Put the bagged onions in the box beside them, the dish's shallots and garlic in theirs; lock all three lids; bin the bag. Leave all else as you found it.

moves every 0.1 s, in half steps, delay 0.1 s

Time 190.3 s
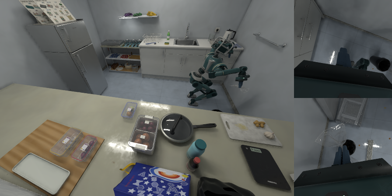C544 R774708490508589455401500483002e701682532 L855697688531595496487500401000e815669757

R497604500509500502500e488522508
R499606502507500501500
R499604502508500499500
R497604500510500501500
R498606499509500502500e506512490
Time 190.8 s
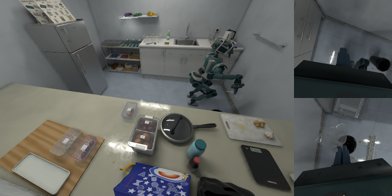C544 R774736489507592462401500484002e699686534 L855697688531595496487500401000e815669757

R500606500509498502500e510514485
R499604502509498502500e517514480
R499604502509500502500e515514479
R497606500507500501500e525516474
R497606500507500501500e526520472
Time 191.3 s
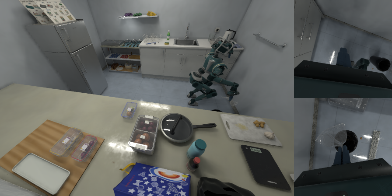C544 R774765489505595470401500483002e704690528 L855697688531595496487500401000e815670757

R500604500510500501500
R500604500510500501500
R497604500509500502500
R497604500507500501500e550526463 Le501500498
R499604502507500501500e562520461
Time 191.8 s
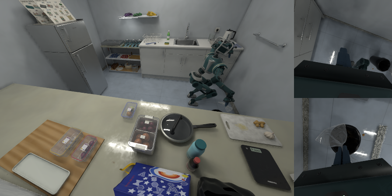C544 R773794489504598478401500483002e715695518 L855697688531595496487500401000e815669757

R499604502509500502500e591506451
R497602500509500502500e620498445
R497596497507500501500e635508452
R497594500
R500588500503500500500e618546488
